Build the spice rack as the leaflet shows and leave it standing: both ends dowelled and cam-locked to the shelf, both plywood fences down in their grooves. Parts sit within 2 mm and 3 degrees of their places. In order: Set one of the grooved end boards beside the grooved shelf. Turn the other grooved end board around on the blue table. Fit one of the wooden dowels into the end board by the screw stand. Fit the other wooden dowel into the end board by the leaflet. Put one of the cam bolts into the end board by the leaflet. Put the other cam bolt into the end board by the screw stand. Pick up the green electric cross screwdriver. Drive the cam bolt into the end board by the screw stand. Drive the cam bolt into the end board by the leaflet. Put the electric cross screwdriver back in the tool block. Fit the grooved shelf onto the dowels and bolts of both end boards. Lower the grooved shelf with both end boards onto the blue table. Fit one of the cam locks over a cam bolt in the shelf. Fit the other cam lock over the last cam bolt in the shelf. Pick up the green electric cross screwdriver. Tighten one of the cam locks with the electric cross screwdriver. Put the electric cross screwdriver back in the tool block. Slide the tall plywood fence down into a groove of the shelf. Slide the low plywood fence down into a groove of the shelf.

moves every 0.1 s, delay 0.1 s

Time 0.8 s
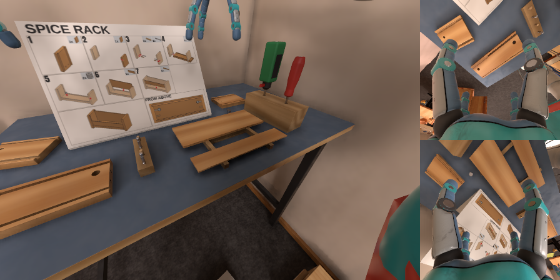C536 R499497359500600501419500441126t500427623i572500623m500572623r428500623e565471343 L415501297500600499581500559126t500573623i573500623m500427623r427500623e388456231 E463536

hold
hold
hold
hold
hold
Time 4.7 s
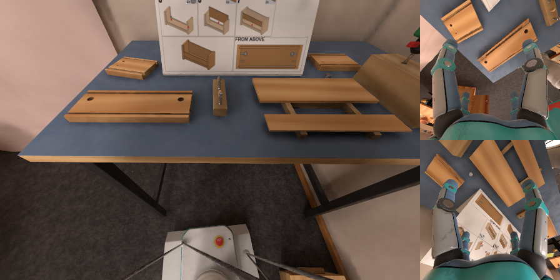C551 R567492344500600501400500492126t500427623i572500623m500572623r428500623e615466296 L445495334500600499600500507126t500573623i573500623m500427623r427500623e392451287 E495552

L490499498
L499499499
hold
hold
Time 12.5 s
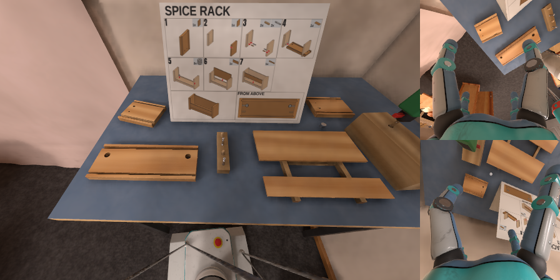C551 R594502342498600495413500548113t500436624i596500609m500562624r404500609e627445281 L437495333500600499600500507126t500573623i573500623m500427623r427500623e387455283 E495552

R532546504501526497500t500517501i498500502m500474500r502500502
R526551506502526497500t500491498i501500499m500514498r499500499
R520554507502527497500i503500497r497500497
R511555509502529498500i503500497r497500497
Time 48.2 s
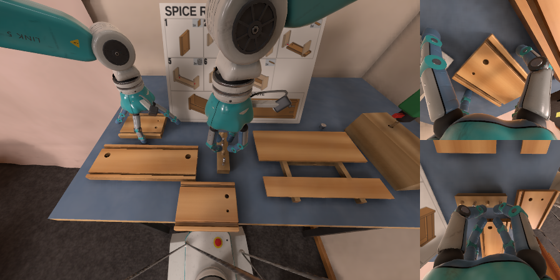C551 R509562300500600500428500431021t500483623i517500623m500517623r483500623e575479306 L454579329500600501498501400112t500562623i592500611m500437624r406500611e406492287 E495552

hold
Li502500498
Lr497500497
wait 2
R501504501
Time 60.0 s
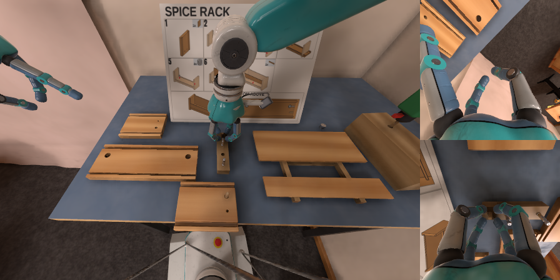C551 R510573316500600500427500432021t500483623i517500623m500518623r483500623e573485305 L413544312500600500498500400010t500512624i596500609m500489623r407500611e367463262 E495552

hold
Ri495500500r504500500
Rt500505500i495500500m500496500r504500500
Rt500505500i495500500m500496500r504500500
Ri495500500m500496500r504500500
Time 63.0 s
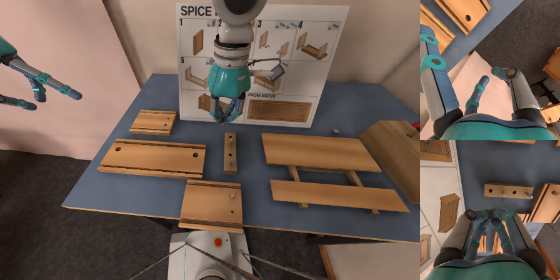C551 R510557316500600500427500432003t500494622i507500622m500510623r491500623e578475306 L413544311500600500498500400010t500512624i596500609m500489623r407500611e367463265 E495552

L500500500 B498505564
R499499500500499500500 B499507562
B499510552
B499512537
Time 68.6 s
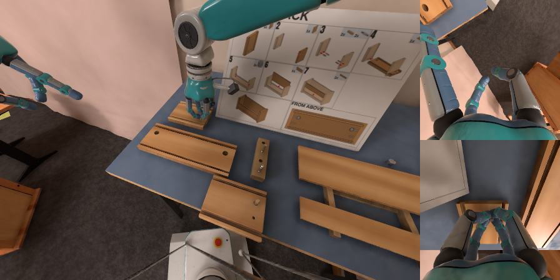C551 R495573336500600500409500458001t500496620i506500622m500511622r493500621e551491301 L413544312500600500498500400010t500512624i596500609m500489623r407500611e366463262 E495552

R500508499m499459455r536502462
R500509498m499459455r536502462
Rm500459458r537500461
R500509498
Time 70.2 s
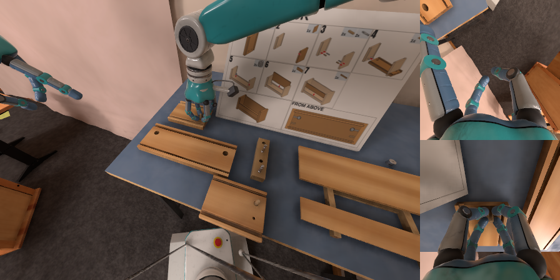C551 R495575336499600500409499458017t500486622i515500622m500516622r486500622e551491300 L413544312500600500498500400010t500512624i596500609m500489623r407500611e366463262 E495552

R501483499t500497501m500505501r498500501
R504470498m500500501
R515470489m500497500
R527478478
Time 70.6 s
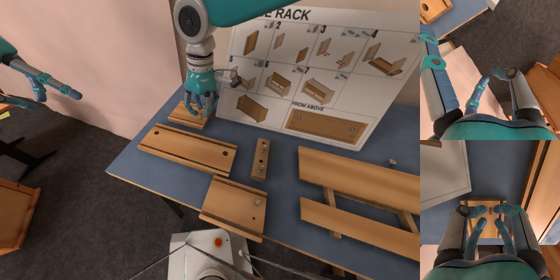C551 R496566335499600501409500458024t500483623i517500623m500521624r483500623e555487302 L413544312500600500498500400010t500512624i596500609m500489623r407500611e367463262 E495552

R537487470e549486508
R542494466e548488504
R544497464
R544498464499500499500
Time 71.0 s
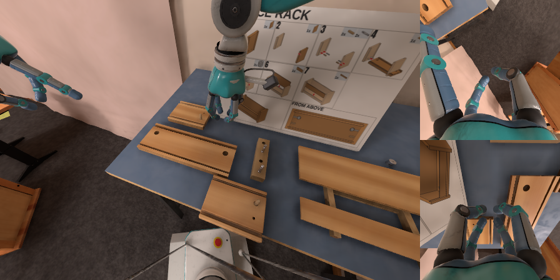C551 R513562322499600501409500458022t500483623i517500623m500518623r483500623e576481306 L413544312500600500498500400010t500512624i596500609m500489623r407500611e367463262 E495552

R544498464
R542497465
R533497473
R522498481
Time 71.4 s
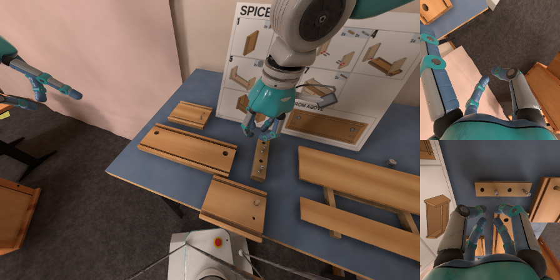C551 R532561307500600501409500458022t500483623i517500623m500518623r483500623e595478303 L413544312500600500498500400010t500512624i596500609m500489623r407500611e366463262 E495552

R512499489
R505499495
R502499498500501500500
hold
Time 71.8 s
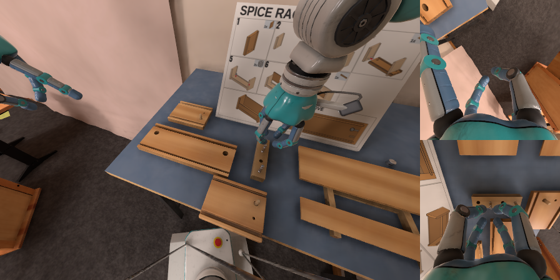C551 R536561303500600500409500458022t500483623i517500623m500518623r483500623e602477300 L413544312500600500498500400010t500512624i596500609m500489623r407500611e367463262 E495552

hold
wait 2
R498506500
R497514499499499500500
R499518498
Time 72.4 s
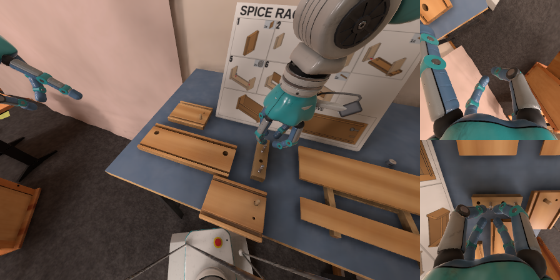C551 R536563303500600500409500459022t500483623i517500623m500518623r483500623e602478300 L413544312500600500498500400010t500512624i596500609m500489623r407500611e366463262 E495552

R500517499
R500512500
R500507499
R500503499
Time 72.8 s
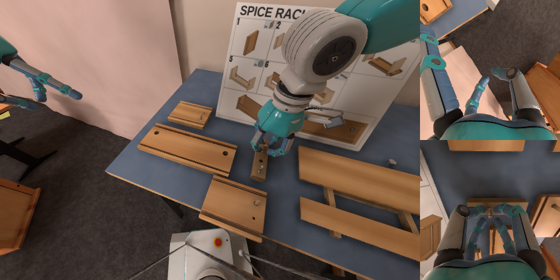C551 R536570303500600499409499458022t500483623i517500623m500518623r483500623e600483300 L413544312500600500498500400010t500512624i596500609m500489623r407500611e366463262 E495552

hold
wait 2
Rt500504500i496500500m500495500r505500500
hold
Rt500505500i496500500m500495500r505500500
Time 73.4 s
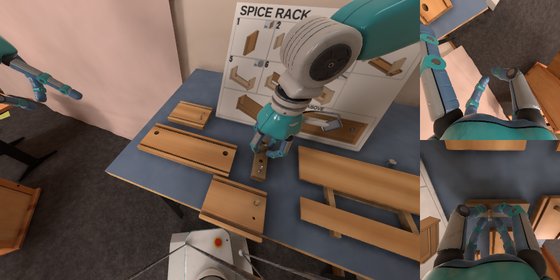C551 R536571303500600499409500458020t500483623i517500623m500517623r483500623e600484300 L413544312500600500498500400010t500512624i596500609m500489623r407500611e367463262 E495552

Rt500505500i495500500m500495500r505500500
Rt500504500i495500500m500495500r505500500
Rt500505500i495500500m500495500r505500500
Rt500505500i495500500m500494500r506500500
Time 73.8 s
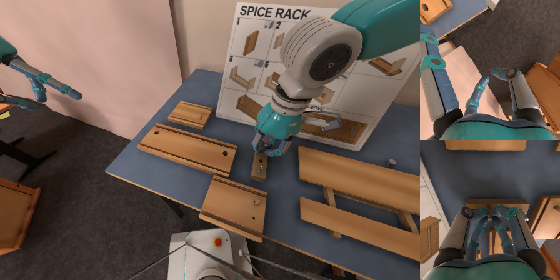C551 R536571303500600499409500458009t500489623i512500623m500511624r489500623e600483300 L413544312500600500498500400010t500512624i596500609m500489623r407500611e367463262 E495552

Rt500505500i495500500m500494500r506500500
Rt500501500i498500500m500498499r502500499
Rt500505496i492500495m500491494r508500494
Rt500510493i485500490m500484489r515500490
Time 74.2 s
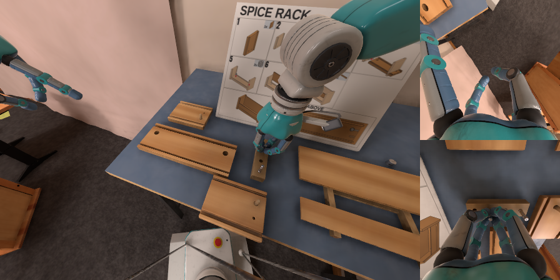C551 R536571303500600499409500458003t500492624i509500624m500509625r492500625e600483300 L413544312500600500498500400010t500512624i596500609m500489623r407500611e367463262 E495552

Rt500513491i482500487m500481487r519500487
Rt500512493i483500489r518500489
hold
hold
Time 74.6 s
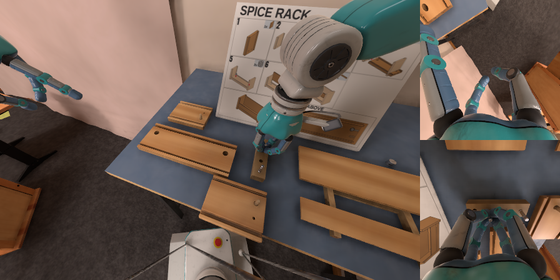C551 R536571303500600499409500458001t500493622i507500622m500507623r493500623e600483300 L413544312500600500498500400010t500512624i596500609m500489623r407500611e367463262 E495552

R500494499m500482489
R500488499501501499500
R501478500e502485503
R499470501e502479504
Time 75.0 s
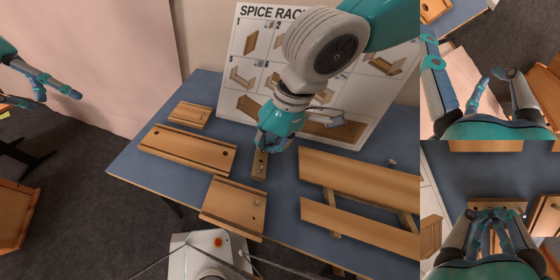C551 R536568303501600500409501459001t500493622i507500622m500507623r493500623e600482300 L413544312500600500498500400010t500512624i596500609m500489623r407500611e366463262 E495552

R491470508
R480474518
R468488530
R460501539500499500500
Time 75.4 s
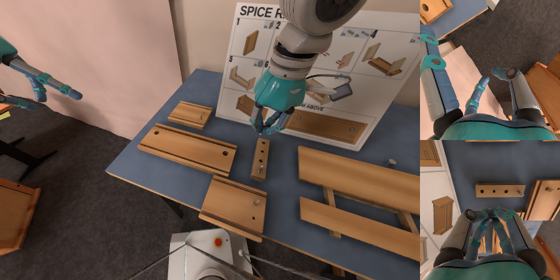C551 R530556309501600500409501459001t500493622i507500622m500507623r493500623e597474303 L413544312500600500498500400010t500512624i596500609m500489623r407500611e366463262 E495552

R457507542
R457507542
R458507541
R458507541
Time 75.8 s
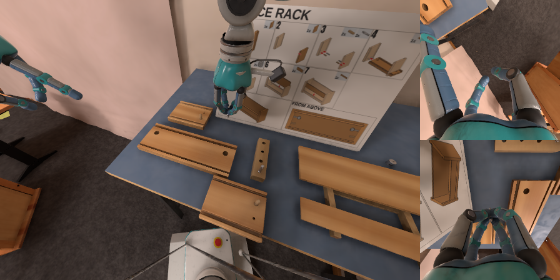C551 R511560328501600500409501458001t500493622i507500622m500507623r493500623e578479306 L413544312500600500498500400010t500512624i596500609m500489623r407500611e366463262 E495552

R464508536
R470509529
R482510518
R494509506
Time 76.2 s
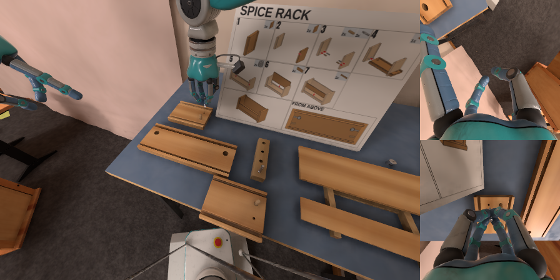C551 R497564342501600499409500458001t500493622i507500622m500507623r493500623e553485303 L413544312500600500498500400010t500512624i596500609m500489623r407500611e367463262 E495552

R500506501
hold
hold
hold
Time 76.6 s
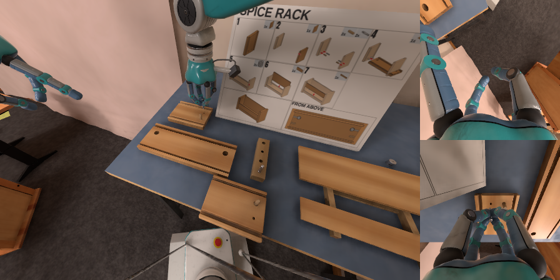C551 R496566343501600500409501458001t500493622i507500622m500507623r493500623e549487301 L413544312500600500498500400010t500512624i596500609m500489623r407500611e366463262 E495552

hold
R502503498501499501500
R502507497
R502506497500500501500
R500502498
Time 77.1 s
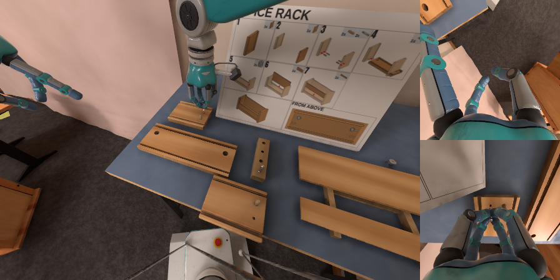C551 R496568343500600501410500457001t500493622i507500622m500507623r493500623e550488301 L413544312500600500498500400010t500512624i596500609m500489623r407500611e367463262 E495552

R500500499
hold
hold
hold
R500500500500501499500
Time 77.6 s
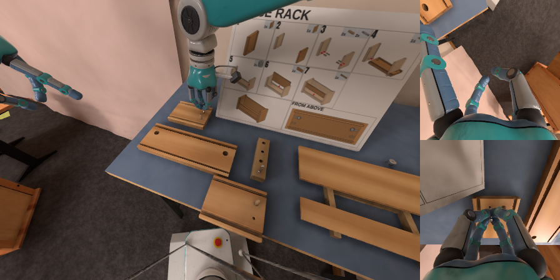C551 R496569343499600500410500457001t500493622i507500622m500507623r493500623e550489301 L413544312500600500498500400010t500512624i596500609m500489623r407500611e367463262 E495552

R500501500
hold
R500500499
R500500499
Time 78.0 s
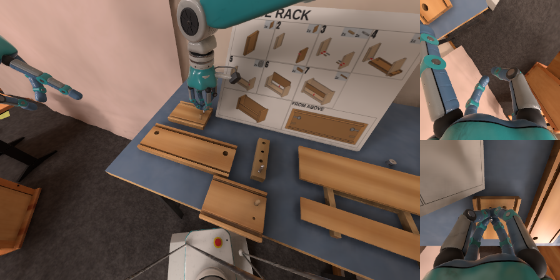C551 R496570343500600500409500458001t500493622i507500622m500507623r493500623e549490300 L413544312500600500498500400010t500512624i596500609m500489623r407500611e367463262 E495552

R500500499
R500500499
R500500499
hold
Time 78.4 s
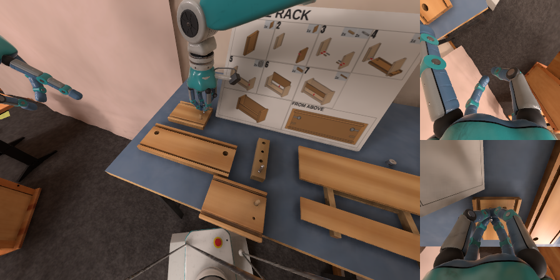C551 R496570343500600500409500458001t500493622i507500622m500507623r493500623e549490300 L413544312500600500498500400010t500512624i596500609m500489623r407500611e367463262 E495552

hold
R501499499
R501500499
R501501499
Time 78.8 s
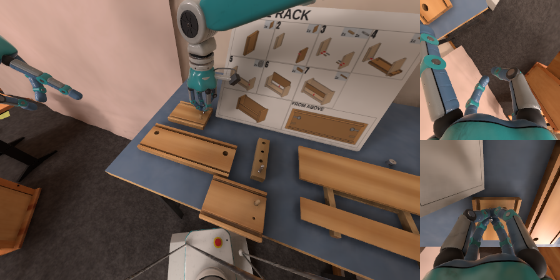C551 R496571343500600500409500458001t500493622i507500622m500507623r493500623e549490300 L413544312500600500498500400010t500512624i596500609m500489623r407500611e367463262 E495552

hold
hold
hold
R500499499t500506497i491500495m500490495r509500495
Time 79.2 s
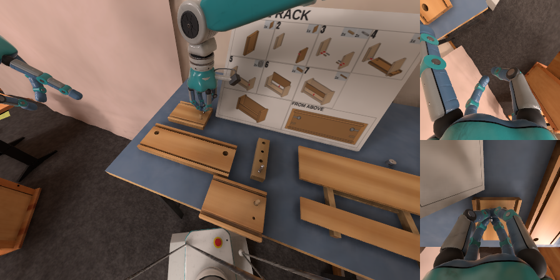C551 R496571343500600501409500458001t500493622i507500622m500507623r493500623e549490300 L413544312500600500498500400010t500512624i596500609m500489623r407500611e367463262 E495552

Rt500499500i499500500m500499500r501500500
R501499499t500498500i501500500m500501500r499500500
Rt500497500i503500500m500503500r497500500
Rt500497499i503500499m500504499r496500499
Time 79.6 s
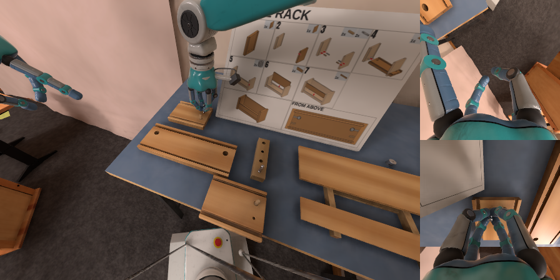C551 R497570343500600500409500458004t500491623i509500623m500509624r492500624e549490300 L413544312500600500498500400010t500512624i596500609m500489623r407500611e367463262 E495552

Rt500493500i508500500m500509500r491500500
Rm500507500r492500500
hold
R500495499t500497500
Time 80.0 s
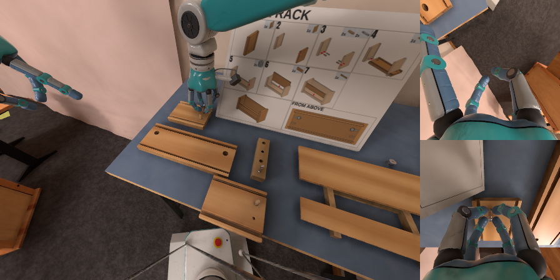C551 R497571343500600500409500458018t500485623i515500623m500516623r484500623e549490300 L413544312500600500498500400010t500512624i596500609m500489623r407500611e367463262 E495552

R500481499r499500500
R501468497501498500500
R509472486500489500500
R517483474500478500500
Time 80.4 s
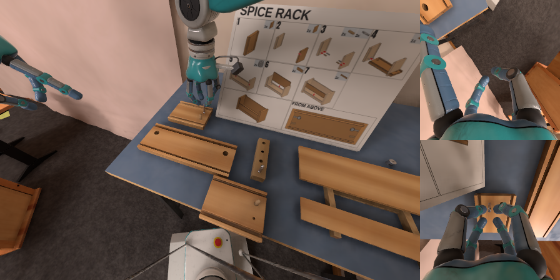C551 R497562341500600501411501455021t500483623i517500623m500517623r483500623e553486302 L413544312500600500498500400010t500512624i596500609m500489623r407500611e367463262 E495552

R522492466500472499500
R524497462499469499500e535490505
R524500461499468500500e532491503
R524500461499468500500
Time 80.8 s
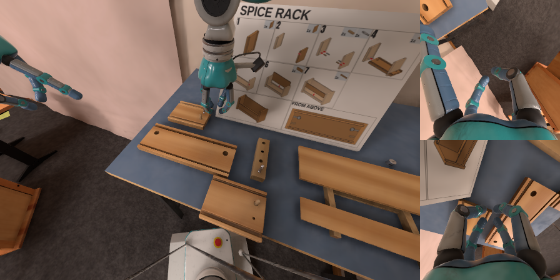C551 R507560327501600501438501422021t500483623i517500623m500517623r483500623e570481306 L413544312500600500498500400010t500512624i596500609m500489623r407500611e367463262 E495552

R525500460499468500500
R525500460499468500500
R524500461499468500500
R524500461499468500500
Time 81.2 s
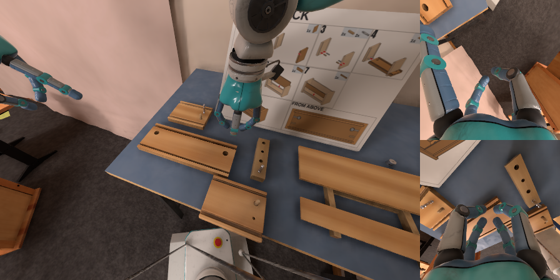C551 R517560309500600501483501401021t500483623i517500623m500517623r483500623e582478306 L413544312500600500498500400010t500512624i596500609m500489623r407500611e366463262 E495552

R524500461499468500500
R524499463499469500500
R519499471500476500500
R512499480500484500500
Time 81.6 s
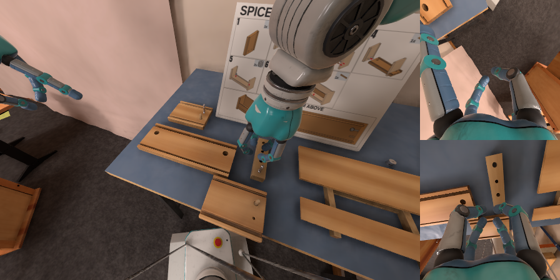C551 R528561293500600500529500404021t500483623i517500623m500517623r483500623e591475304 L413544312500600500498500400010t500512624i596500609m500489623r407500611e366463262 E495552

R507500488500491499500
R503499495500496499500
R501499498
hold
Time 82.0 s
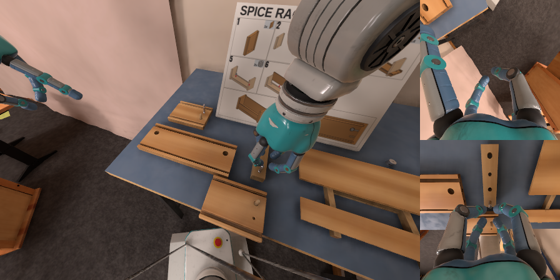C551 R530561289501600501541500409021t500483623i517500623m500517623r483500623e593475304 L413544312500600500498500400010t500512624i596500609m500489623r407500611e367463262 E495552

R500499499500500500500
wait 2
R499503496499500501500
R498508493
R498513493
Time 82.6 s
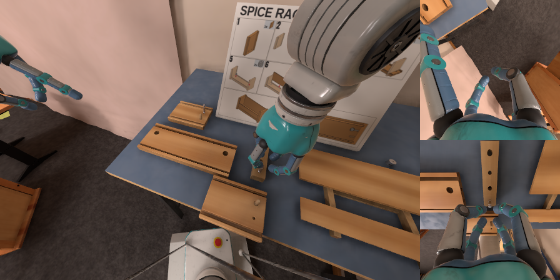C551 R530562288500600500541500409021t500483623i517500623m500517623r483500623e593475304 L413544312500600500498500400010t500512624i596500609m500489623r407500611e367463262 E495552

R498515496
R499513498
R500510499
R501507499
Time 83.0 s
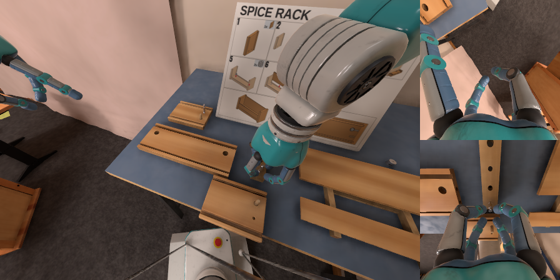C551 R529569287500600499541500409021t500483623i517500623m500517623r483500623e591481303 L413544312500600500498500400010t500512624i596500609m500489623r407500611e367463262 E495552

R501505500
R500502500
hold
hold
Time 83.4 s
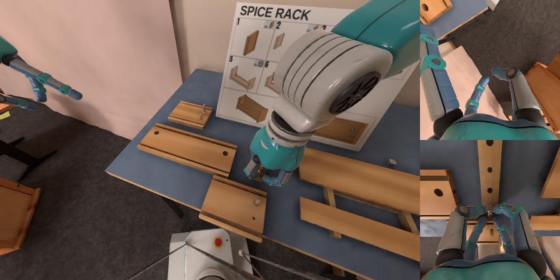C551 R529571287500600500541500409021t500483623i517500623m500517623r483500623e591482303 L413544312500600500498500400010t500512624i596500609m500489623r407500611e367463262 E495552

Rt500503500i496500500m500495500r504500500
Rt500504500i495500500r505500500
Ri495500500m500494500
Rt500504501i495500500m500494500r505500500
Rt500504501i495500500m500494500r505500500
Rt500504500i494500500m500494500r505500500
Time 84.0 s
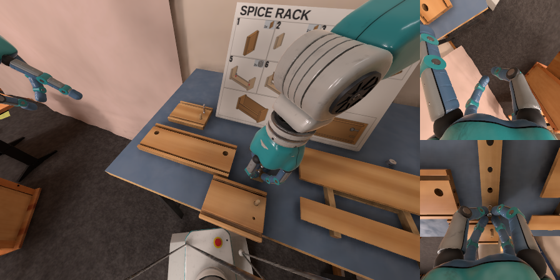C551 R529571287500600500541500409012t500487623i513500623m500512624r487500623e591482303 L413544312500600500498500400010t500512624i596500609m500489623r407500611e367463262 E495552

Rt500499499i500500499m500494499r505500499
Rm500494499r506500500
hold
Rt500501500i498500499m500497499
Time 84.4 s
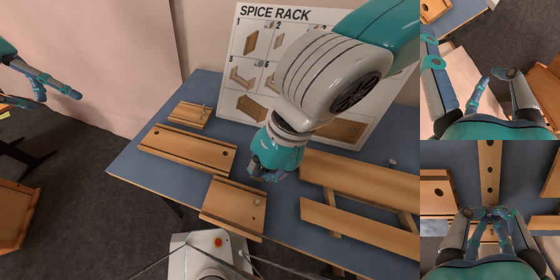C551 R529571287500600500541500409006t500487623i512500624m500507624r492500624e591482303 L413544312500600500498500400010t500512624i596500609m500489623r407500611e367463262 E495552

Rt500506498i491500497m500491495r508500495
Rt500510495i485500492m500484489r514500489
Rt500513493i481500489m500480486r519500486
Rr518500488
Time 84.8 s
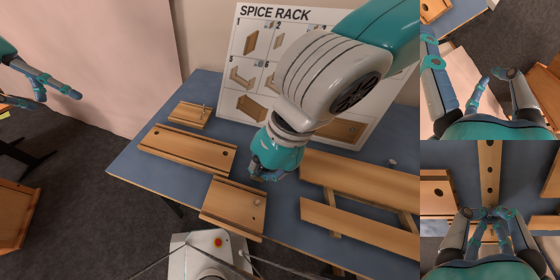C551 R529571287500600500541500409003t500488623i510500623m500505624r493500624e591482303 L413544312500600500498500400010t500512624i596500609m500489623r407500611e367463262 E495552

Ri483500490
hold
hold
R501499501t500506498i491500496m500490495r509500495
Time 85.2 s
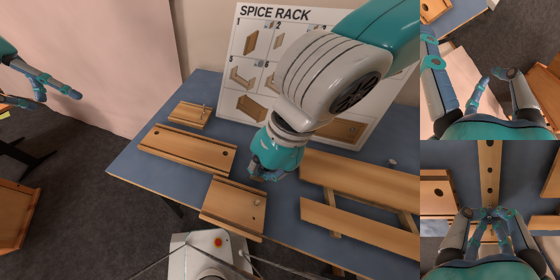C551 R529571287500600500541500409001t500489622i509500622m500504623r494500623e591482303 L413544312500600500498500400010t500512624i596500609m500489623r407500611e367463262 E495552

R501499502t500499500i499500500m500499500r501500500
R502499503t500499500i501500500m500501500r499500500
R502498504t500497499i502500499m500502499r498500499
R502498504t500497499i503500499m500503499r497500499
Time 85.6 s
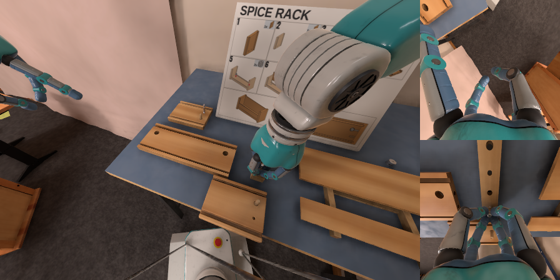C551 R530571288500600500541500409006t500487623i511500623m500506624r491500624e591482303 L413544312500600500498500400010t500512624i596500609m500489623r407500611e367463262 E495552

R501499503t500496499i505500499m500508499r493500499
Rt500495500i505500500m500509500r494500500
Rt500498501i503500501
Rt500501501r497500501
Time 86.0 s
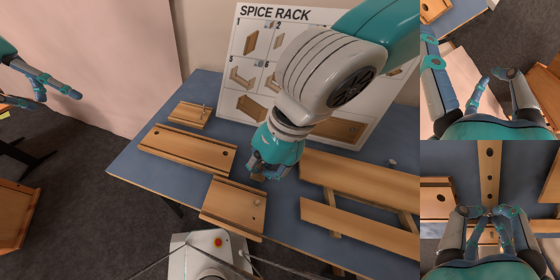C551 R530571289500600500541500409017t500482622i515500622m500513623r486500623e592481303 L413544312500600500498500400010t500512624i596500609m500489623r407500611e367463262 E495552

hold
Rt500503500i497500500m500496500r504500500
Rt500505500i495500500m500495500r505500500
Ri495500500m500495500r505500500
Rt500505500i495500500m500494500r505500500
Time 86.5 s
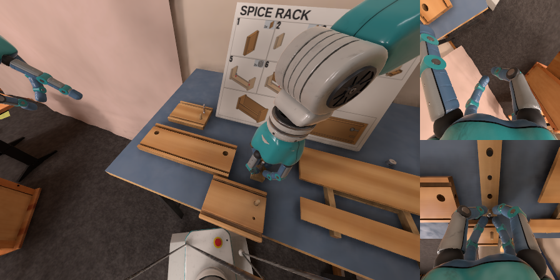C551 R530571289500600500541500409015t500485623i514500623m500514623r487500623e592481303 L413544312500600500498500400010t500512624i596500609m500489623r407500611e367463262 E495552

Rt500505500i495500500m500494500r505500500
Rt500505500i495500500m500494500r506500500
Rt500505500i494500500m500494500r506500500
Rt500501499i497500498m500497498r503500498
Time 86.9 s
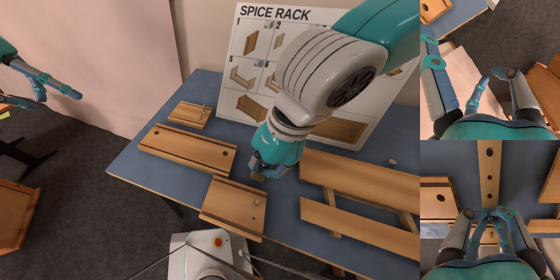C551 R530571289500600500541500409004t500491623i509500624m500508624r491500624e592481303 L413544312500600500498500400010t500512624i596500609m500489623r407500611e367463262 E495552

Rt500505496i491500494m500490493r509500494
Rt500510493i484500489m500483488r516500489
Rt500513492i482500488m500481487r518500488
Rt500512493m500483489
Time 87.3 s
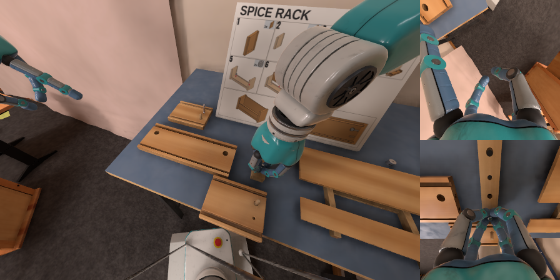C551 R530571289500600500541500409001t500492623i508500623m500506623r493500623e592481303 L413544312500600500498500400010t500512624i596500609m500489623r407500611e366463262 E495552

hold
hold
R500495500
R500490500501500500500
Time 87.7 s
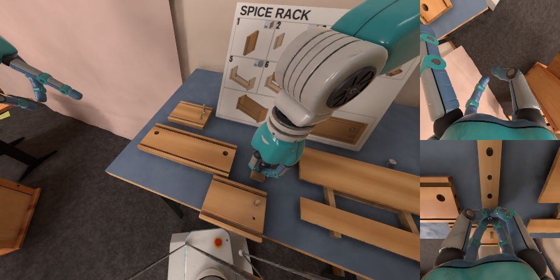C551 R530571289500600500541500409001t500492623i508500623m500506623r494500623e592481303 L413544312500600500498500400010t500512624i596500609m500489623r407500611e366463262 E495552

R501483499
R500478496
R496480485
R491485471
